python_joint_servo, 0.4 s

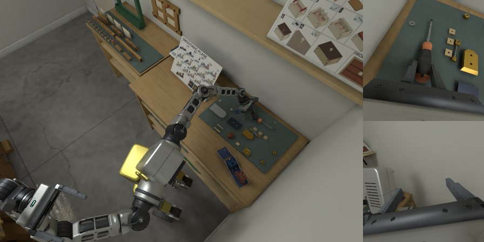R joints 58 146 47 70 -38 115 -159, -38 -272 683, 97 6 -24, 8 -99 7, 110. L joints 46 85 -73 55 -31 48 -79, 427 637 34, 63 -22 -75, -32 -95 0, 32. Torso joints 435. Base. Camera 314 -164 1321, -23 41 -88, 93 37 -7
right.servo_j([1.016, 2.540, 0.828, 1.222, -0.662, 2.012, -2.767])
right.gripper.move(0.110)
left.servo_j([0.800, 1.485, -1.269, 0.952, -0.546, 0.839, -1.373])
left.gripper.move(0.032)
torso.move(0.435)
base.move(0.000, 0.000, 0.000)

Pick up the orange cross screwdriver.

left.servo_j([0.933, 1.609, -1.131, 1.084, -0.804, 0.993, -1.100])
left.gripper.move(0.000)
